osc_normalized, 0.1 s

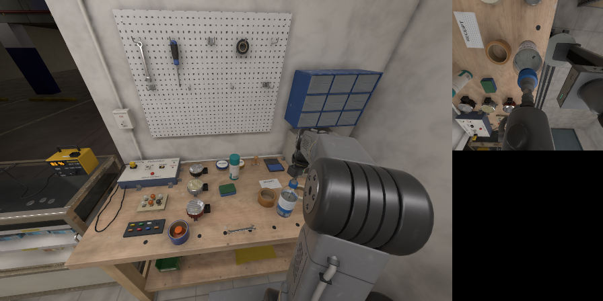R 433 -183 268, -1 0 -100, -95 -32 0, 0. Base. Camera 27 142 723, 82 -9 -56, -11 -99 0

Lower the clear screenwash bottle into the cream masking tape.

[0.089, -0.111, 0.028, 0.000, -0.006, -0.005, 1.00, 0.000, 0.000, 0.000]
